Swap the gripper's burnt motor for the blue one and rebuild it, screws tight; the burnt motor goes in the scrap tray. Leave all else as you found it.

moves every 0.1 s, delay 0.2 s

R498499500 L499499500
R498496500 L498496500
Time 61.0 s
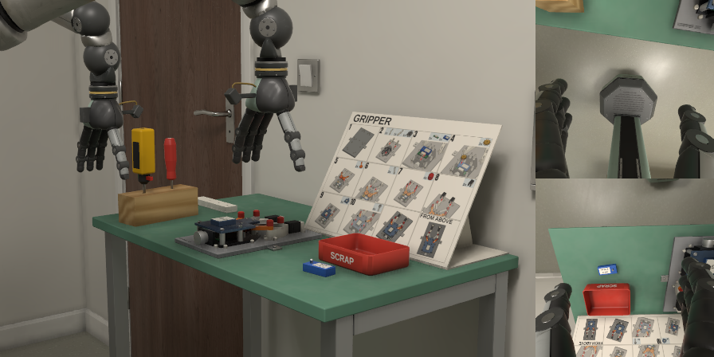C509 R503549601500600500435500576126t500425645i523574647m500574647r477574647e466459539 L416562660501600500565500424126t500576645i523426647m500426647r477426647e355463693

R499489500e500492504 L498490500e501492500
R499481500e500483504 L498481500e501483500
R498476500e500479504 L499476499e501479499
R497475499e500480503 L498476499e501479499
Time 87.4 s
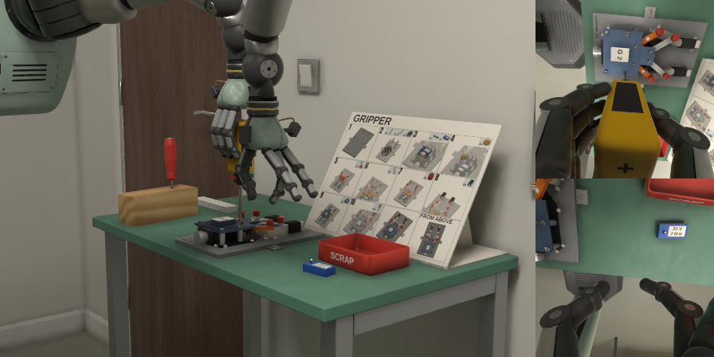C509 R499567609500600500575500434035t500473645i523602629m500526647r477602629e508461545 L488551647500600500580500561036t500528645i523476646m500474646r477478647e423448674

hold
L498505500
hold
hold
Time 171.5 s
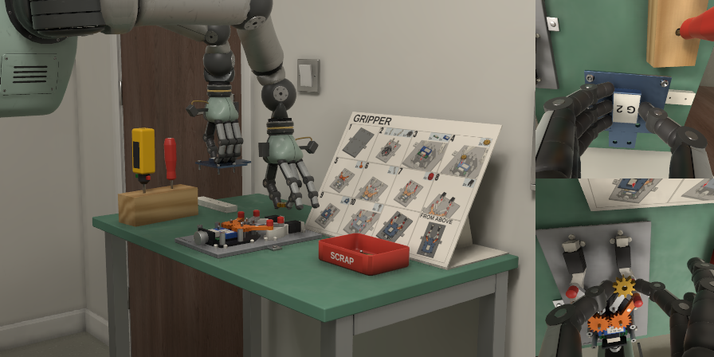C509 R508582667504599487561488422022t500479645i523578645m500518646r477580644e490479611 L472565727500600500439500579029t500525645i523479647m500479646r477479646e403465710

R456499484495495508500
R456500484495495508500e498496503
R455500484496495508500e497495503
R461502486496496507500
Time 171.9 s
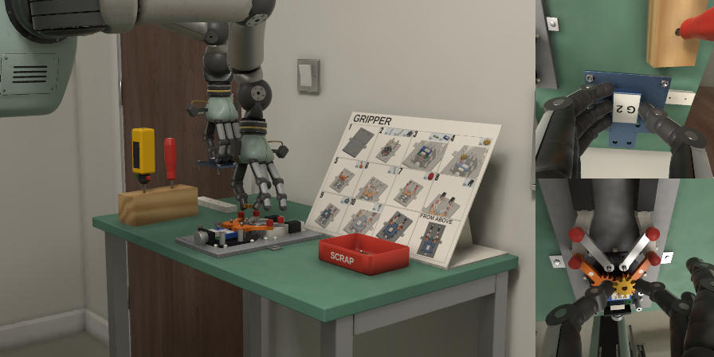C509 R490582661495598480569489428022t500479645i523578645m500518646r477578645e492477609 L472565727500600500439500579029t500525645i523479647m500479646r477479646e403465710

R469505489497497506500
R480508492498498504500
R490510496499499502500
R497507498
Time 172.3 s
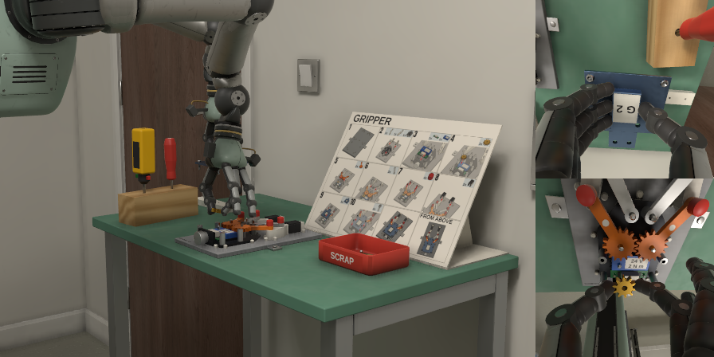C509 R474584656488596475573492433022t500479645i523578645m500518646r477578645e491477610 L471565727500600500439500579029t500525645i523479647m500479646r477479646e403465710

hold
hold
hold
R503503501501501502500
R506507503502501503500
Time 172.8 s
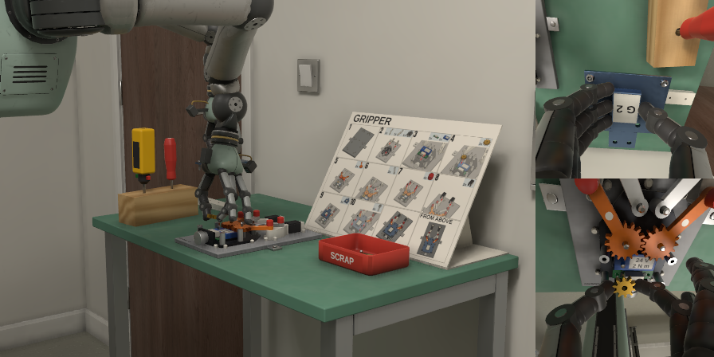C509 R473586655487596474574492433022t500479645i523578645m500518646r477578645e491479610 L472565727500600500439500579029t500525645i523479647m500479646r477479646e403465710

R504508502
R501506500
R501503501501500499500
R502501501502500498500
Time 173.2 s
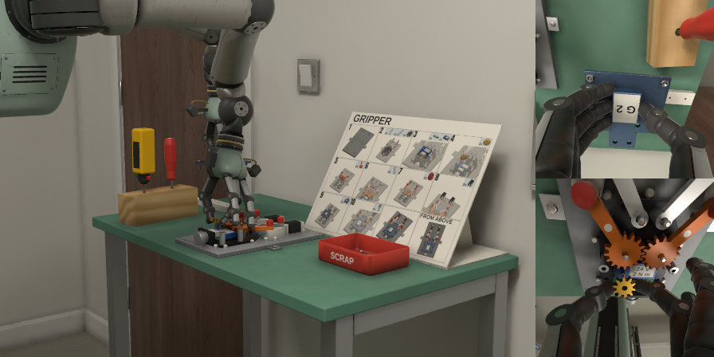C509 R475589656484596476573495432022t500479645i523578645m500518646r477578645e491481610 L472565727500600500439500579029t500525645i523479647m500479646r477479646e403465710

R500501499506500493500
R498502497509500488500
R497502497510500486500
R497501497510500487500t500506498m500491498
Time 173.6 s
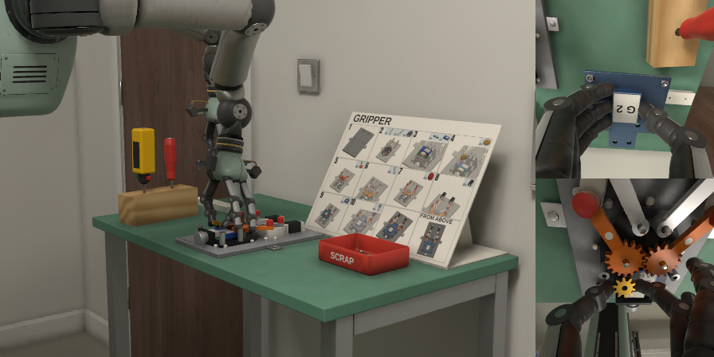C509 R476591657489597480573494432022t500479645i523578645m500518646r477578645e492481609 L471565728500600500439500579029t500525645i523479647m500479646r477479646e403465710

R497501498506500493500t500502499m500497499
R498500498502500498500t500499500m500501500
hold
Rt500499500
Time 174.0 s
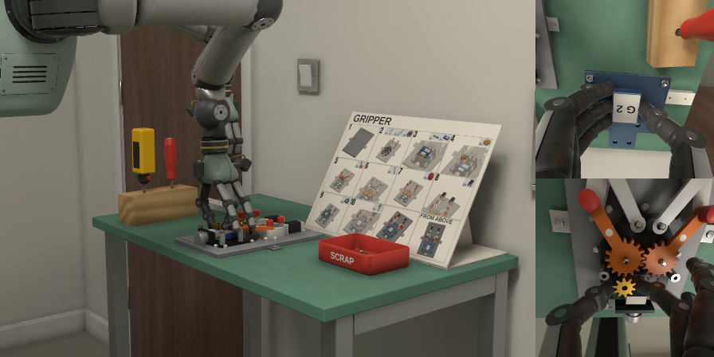C509 R475591657505600492572491431022t500479645i523578645m500519646r477578645e495479605 L471565727500600500439500579029t500525645i523479647m500479646r477479646e403465710

Rt500499500m500501500
Rt500497500m500503500
R500499499t500496500m500504500
Rt500497500
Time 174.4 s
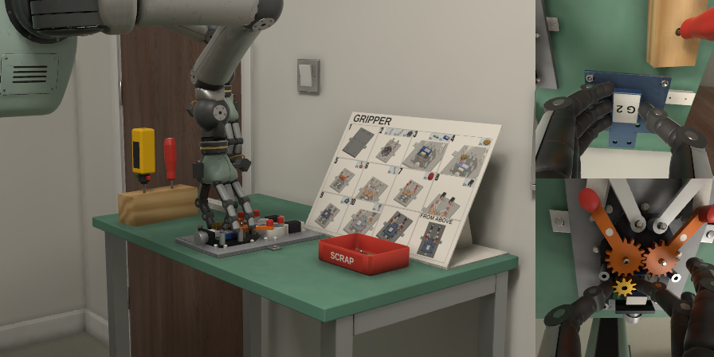C509 R475592656505600493572491431026t500477645i523578645m500520646r477578645e495479605 L472565727500600500439500579029t500525645i523479647m500479646r477479646e403465710

Ri500511494r500511494
Ri500514492m500501500r500516490
R499495499i500514492m500501500r500517489
R499491499i500512492r500513491
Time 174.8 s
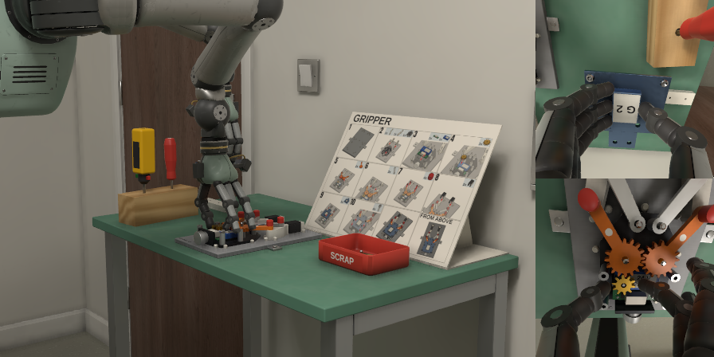C509 R475592656505600493572491431033t500474645i523580644m500524646r477580644e495479605 L472565727500600500439500579029t500525645i523479647m500479646r477479646e403465710

R499485499i500510493r500509494
R500481499i500508494r500506495
R500483499i500505496
R499489499i500503497r500502498
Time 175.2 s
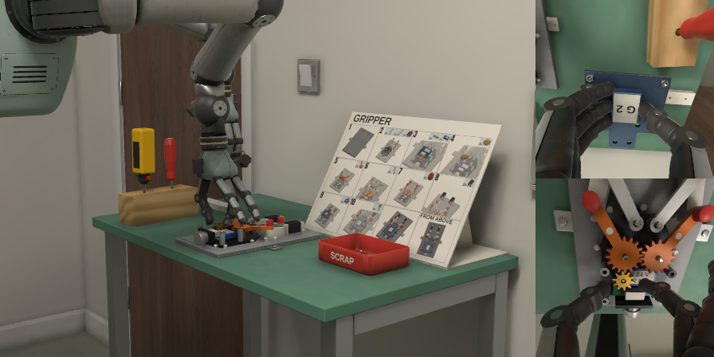C509 R475589656505600493572491431034t500473645i523595635m500524646r477598633e495477604 L472565727500600500439500579029t500525645i523479647m500479646r477479646e403465710

R499494499r500503498
hold
hold
R501493499 L499499493
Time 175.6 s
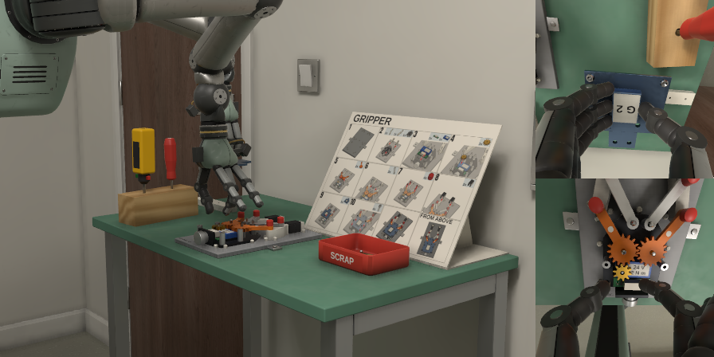C509 R475583657505600493572491431034t500473645i523602630m500525646r477600632e496474603 L472565727500600500439500579029t500525645i523479647m500479646r477479646e403465710

R504486497500502500500t500498500m500502500r500501499 L500500486
R513484493501511499500t500495500m500506500 L501502475
R525486490502522499500t500491500m500509500 L501504464
R534489487503528499500t500489500m500511500 L502505455
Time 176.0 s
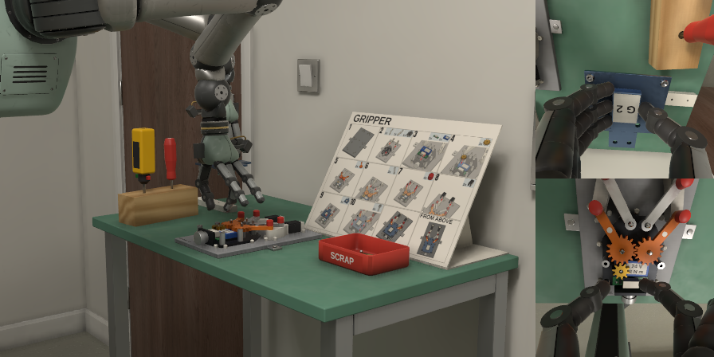C509 R476580656505600493571491430034t500473645i523602629m500525646r477602630e496472602 L472566725500600500439500579029t500525645i523479647m500479646r477479646e403465710

R538492485503531499500t500488500m500511500 L504506450
R538495484502531499500t500488500m500512500 L504506449
R539495484502532500500t500488500m500512500 L503507448e515505487
R538495485502531500500t500488500m500512500 L502507449e516504485
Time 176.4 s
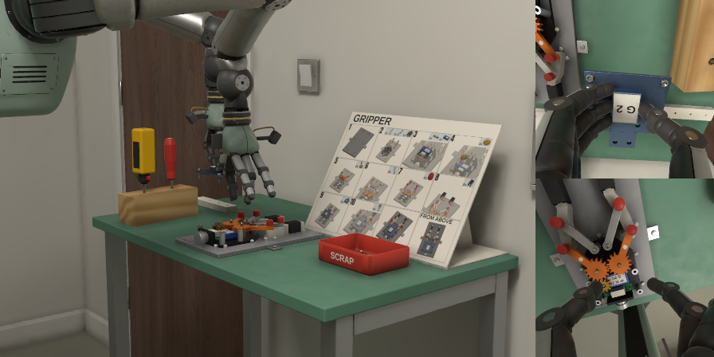C509 R489576652504600495540494408056t500463645i523602629m500536646r477602629e502471592 L474568707500600500439500579029t500525645i523479647m500479646r477479646e405466709

R538494485502531499500t500487500m500511500 L502506450
R538494485502531499500t500487500m500511500 L502506450
R539494485502531500500t500487500m500511500e504499485 L503506449
R538495485501531500500t500488500m500511500e502494490 L503507450
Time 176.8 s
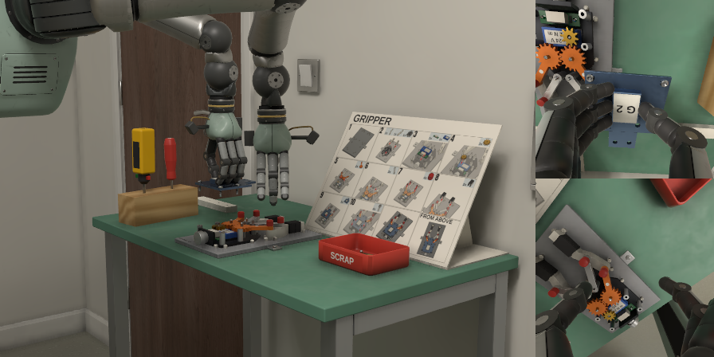C509 R507574645502600496493496400084t500449645i523602629m500551647r477602629e507473580 L476572685500600500439500579029t500525645i523479647m500479646r477479646e411468704

R538494486501532500500t500487500m500511500e502497491 L503506453
R537494486501531500500t500489500m500511500e502502492 L503508462
R535494487501529500500t500492500m500509500e502505493 L504510472
R526496490501523500500t500495500e501504497 L503511483
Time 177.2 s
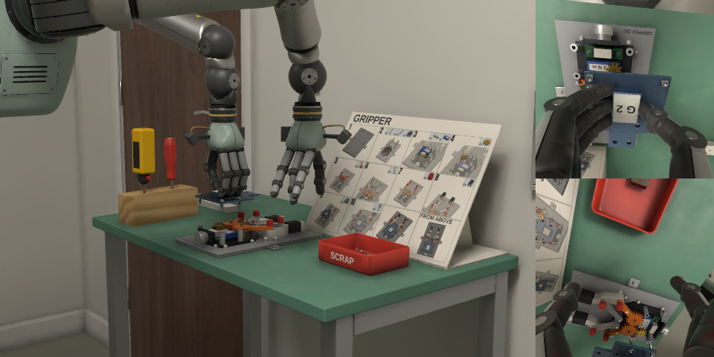C509 R522572640501600498453498412109t500436646i523602629m500563647r477602629e508471574 L478575666500600500439500579029t500525645i523479647m500479646r477479646e419471695

R517497494501515500500t500496499 L502509492
R507497497500507499500 L500504497
R501498499
Rt500499500 L498499500
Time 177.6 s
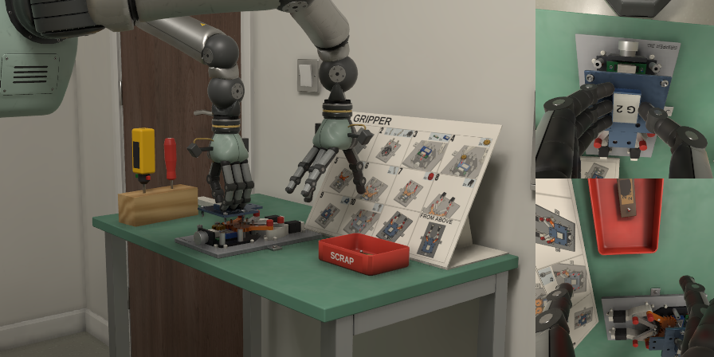C509 R536570635499600500422499438126t500426645i523602629m500574647r477602629e509473571 L480580655500600500439500579029t500525645i523479647m500479646r477479646e423475689

hold
hold
hold
R497499501 L499499501
L498499502
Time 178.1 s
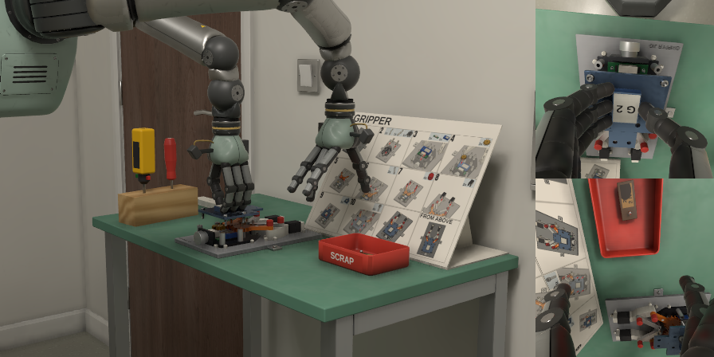C509 R537570634500600500420500439126t500424645i523602629m500574647r477602629e509473571 L480581654500600500439500579029t500525645i523479647m500479646r477479646e423476689

hold
hold
hold
L497501499
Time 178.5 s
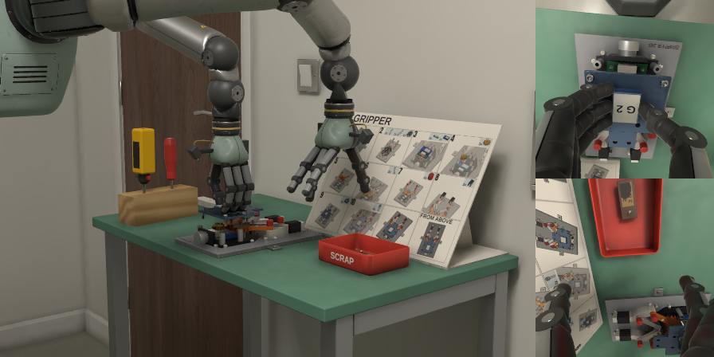C509 R537570635500600500420500439126t500424645i523602629m500574647r477602629e509473571 L480581655500600500439500579029t500525645i523479647m500479646r477479646e423476689

L496505498
L496507498
L496506498
L495505498
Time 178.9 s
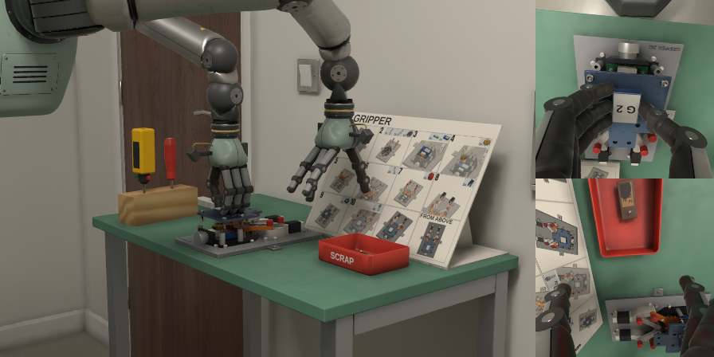C509 R537570635500600500421500439126t500424645i523602629m500574647r477602629e509473571 L479583654500600500439500579029t500525645i523479647m500479646r477479646e423477689

L495504497
L495502497
L494500497
hold
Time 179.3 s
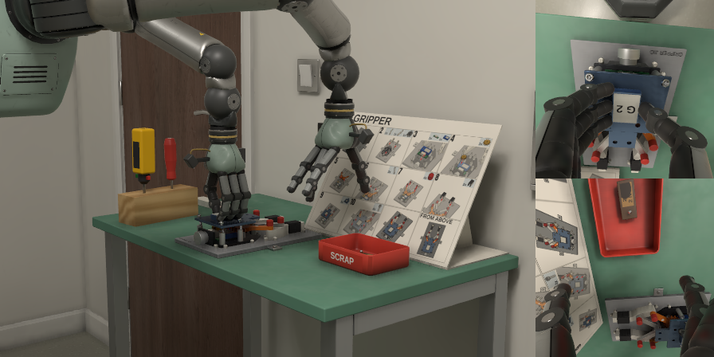C509 R537570635500600500420500439126t500424645i523602629m500574647r477602629e509473571 L478585653500600500439500579029t500525645i523479647m500479646r477479646e423478689

hold
L501499502
L503499503
L502500502
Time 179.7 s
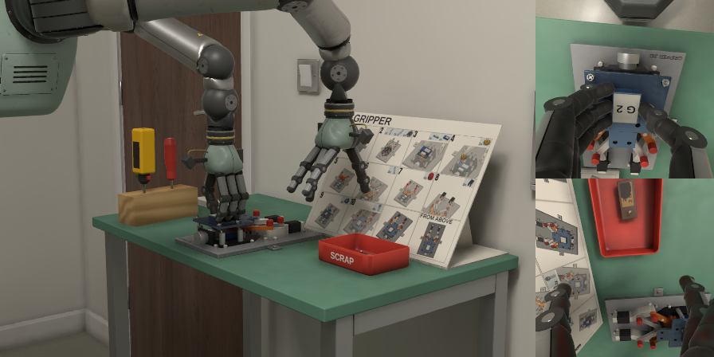C509 R537570635500600500420500439126t500424645i523602629m500574647r477602629e509473571 L477585653500600500439500579029t500525645i523479647m500479646r477479646e423479689

L499501501
L498500500
hold
hold
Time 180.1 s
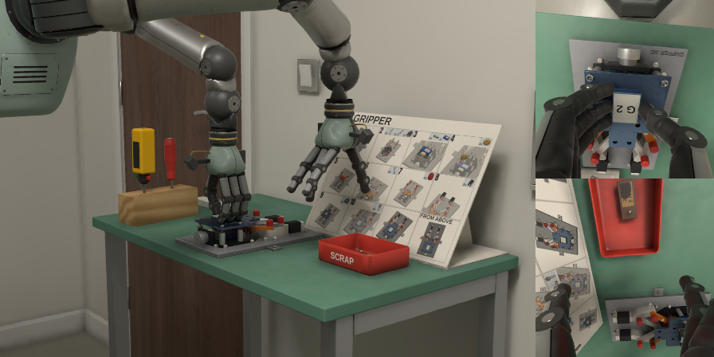C509 R537570635500600500420500439126t500424645i523602629m500574647r477602629e509473571 L478586654500600500439500579029t500525645i523479647m500479646r477479646e423479689

hold
L499500500
L499502500
L498503500
L498503500t500487497i500507499m500507498r500507498
Lt500496499i500502499m500503499r500503499
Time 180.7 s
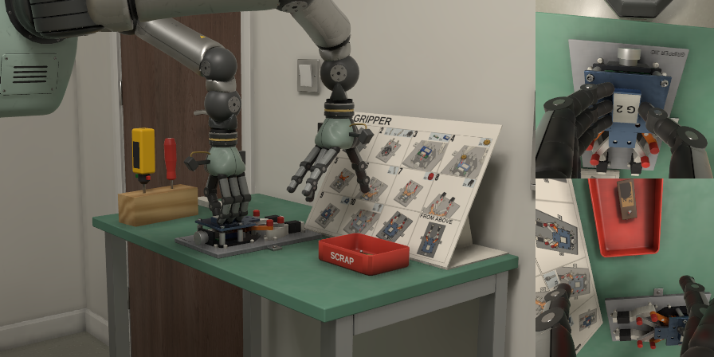C509 R537570635500600500421500439126t500424645i523602629m500574647r477602629e509473571 L478586653500600500439500579029t500525645i523479647m500479646r477479646e423480689

L499500500t500501500i500499500m500499500r500499500
L499500500
Li500499500m500499500r500499500
Lt500501500i500499500m500499500r500499500
Lt500503500i500497500m500497500r500496500
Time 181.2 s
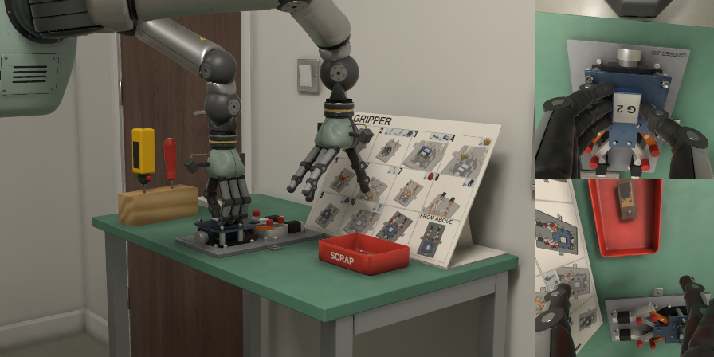C509 R537570635500600500420500439126t500424645i523602629m500574647r477602629e509473571 L478588653500600500439500579032t500527645i523477647m500477647r477477647e423480689

Lt500506500i500492500m500494500r500493500
Li500492500r500492500
Lt500505499i500493499r500493500
Li500495499
Lt500501500i500499500m500498500
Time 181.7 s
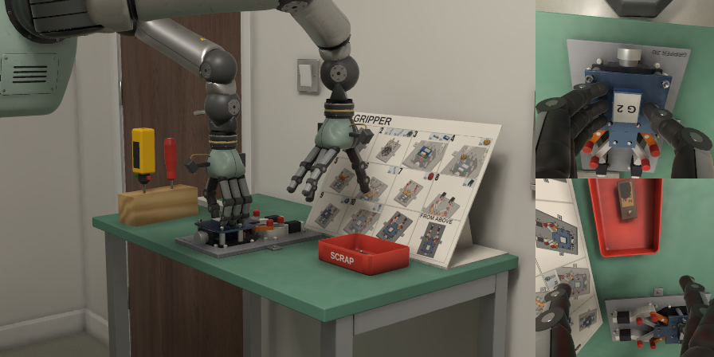C509 R537570635500600500421500439126t500424645i523602629m500574647r477602629e509473571 L478588653500600500439500579042t500532645i523471647m500472647r477471646e423480689

Lt500498500i500502500
Lr500499500
Lr500500501
L498499500t500502500i500497500m500495500r500497500
L498494500t500506500i500494500m500491500r500493500
L498487501m500494500r500492500
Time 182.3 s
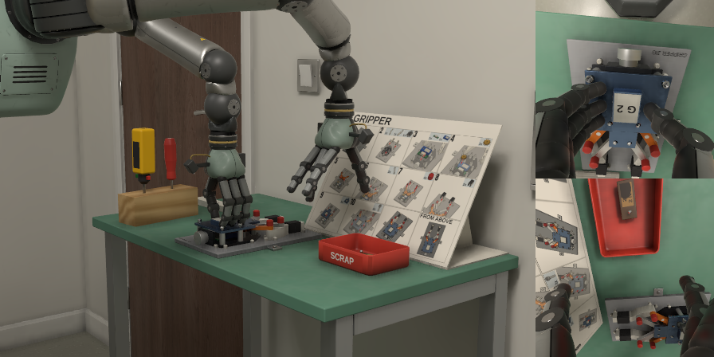C509 R537570635500600500421500439126t500424645i523602629m500574647r477602629e509473571 L478588653500600500439500579043t500532645i523470646m500471646r477469646e423480689

L497476503r500497500e497483504
L493467507500499500500e493477509
L484464518r500502500e485475519
L474465529500498501500
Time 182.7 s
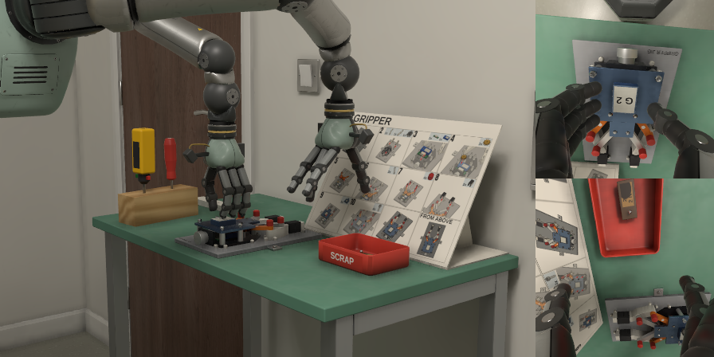C509 R537570635500600500421500439126t500424645i523602629m500574647r477602629e509473571 L478580654500600500439500579055t500537645i523465646m500464646r477462647e422477690

L469466536500497501500
L468466538
L467466539500498500500
L466466539500498500500e459471526
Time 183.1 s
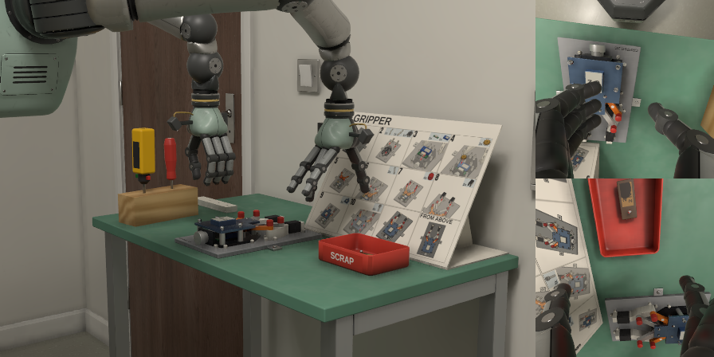C509 R537570635500600500421500439126t500424645i523602629m500574647r477602629e509473571 L467565667500600500436500577056t500538645i523464646m500464646r477464647e412466702

L466466538500498501500e459467519
L467465538500497501500e457472517
L467467537e456479516
L467468539500498501500e456475510
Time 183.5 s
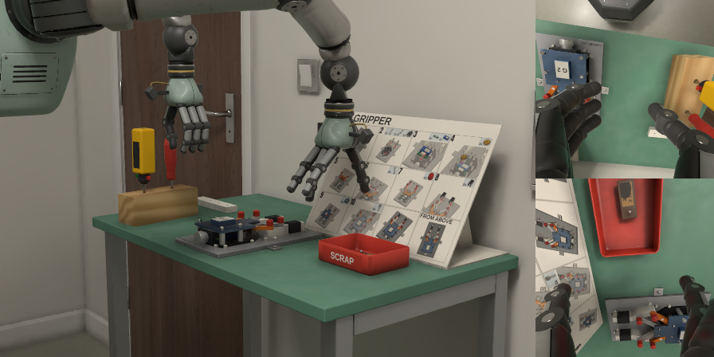C509 R537570635500600500420500439126t500424645i523602629m500574647r477602629e509473571 L452550684500600500434500575056t500538645i523464646m500464646r477464647e393453714

L466472540500497501500e456478507
L465476540e456487508
L469483536500498500500e463497508
L474490530e471500506
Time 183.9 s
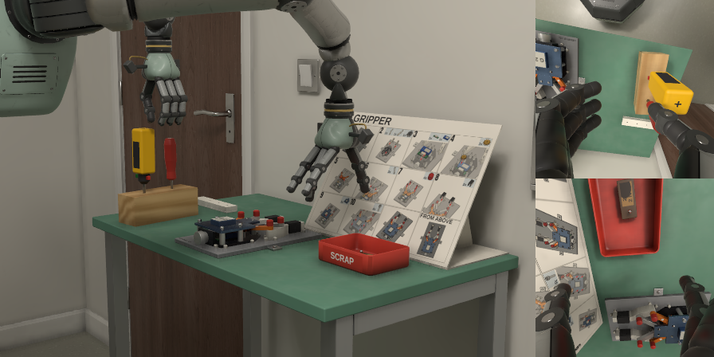C509 R537570635500600500420500439126t500424645i523602629m500574647r477602629e509473571 L438537701500600500431500573056t500538645i523464646m500464646r477464647e372443719

L481495522
L489497513501499501500
L495498505
L498499500
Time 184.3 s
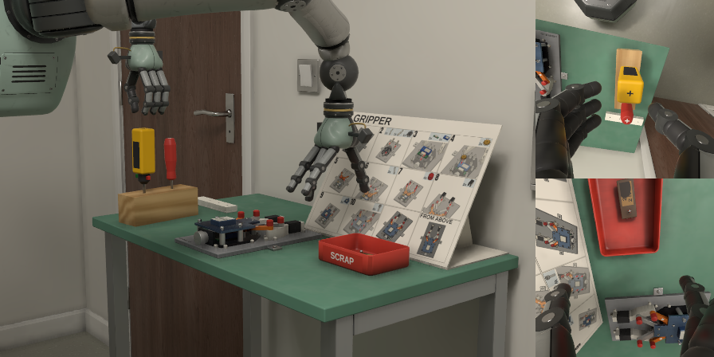C509 R537570635500600500420500439126t500424645i523602629m500574647r477602629e509473571 L428534713501600499430501572056t500538645i523464646m500464646r477464647e357442722

R499499499 L499499499500500500500
hold
R498498500501500501500 L499501499
R494497500504500503500 L499505499
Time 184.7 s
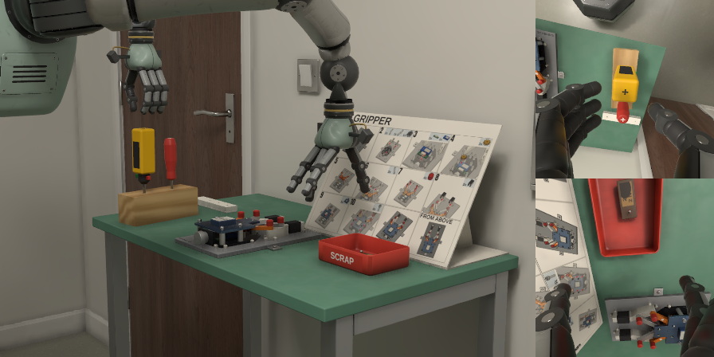C509 R537570635500600500420500439126t500424645i523602629m500574647r477602629e509473571 L427533714500600500430500571056t500538645i523464646m500464646r477464647e356442722

R488495500507500505500 L500511499
R478492501513500510500 L500521499
R470488503519500515500 L500529500500501500500
R465486503523500517500 L500534499
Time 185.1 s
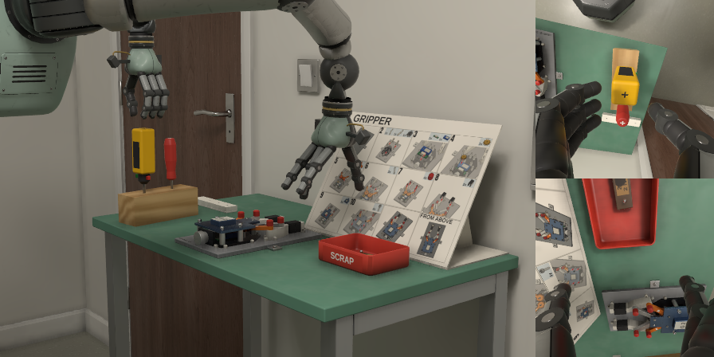C509 R533569636494600507421500439126t500424645i523602629m500574647r477602629e510473567 L427537714500600500430500571056t500538645i523464646m500464646r477464647e356444723

R463486504525500518500 L499535499500500500500e512515504
R463486505525500519500 L498534499
R463486505524500519500 L499531499
R462487505524500518500 L499524500
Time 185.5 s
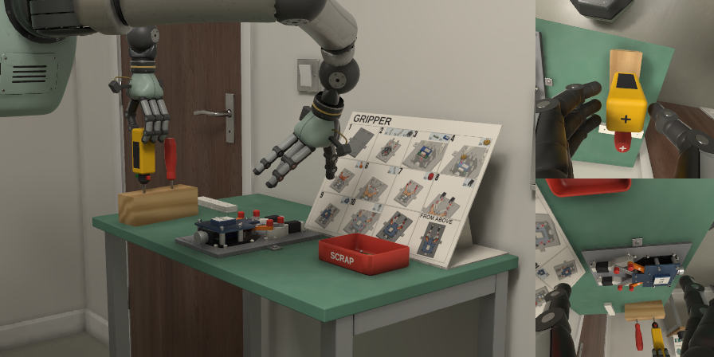C509 R517563638470587539421500439126t500424645i523602629m500574647r477602629e511479545 L427552714499600500430500572056t500538645i523464646m500464646r477464647e360450725

R461487505525500519500 L499516500t500498500i500501500m500502500r500502500
R462487505525500519500 L499507500t500495500i500505500m500505500r500505500
R462487505525500519500
R463488505525500518500e490524485 Lt500495500i500504500m500505500r500505500
